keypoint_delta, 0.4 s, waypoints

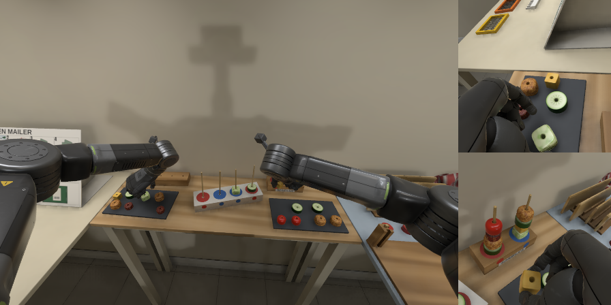R 176 419 453, -15 94 31, 91 0 42, 11, tips 16 28 124, 15 65 125, 7 43 69, -10 41 60, -22 41 55. L -340 488 495, -17 94 30, 87 0 50, 34, tips 15 -13 124, 15 -80 125, 6 -43 74, -10 -40 66, -21 -39 59. Base. Camera 546, 0 54 84, 100 0 0

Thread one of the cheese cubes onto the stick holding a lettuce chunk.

R393464514522501512504501497t500505499i501494499m500501499r500500500l500500500 L499500500505500502497501498t500500500i500500500m500500499r500500500l500500500 B500500500
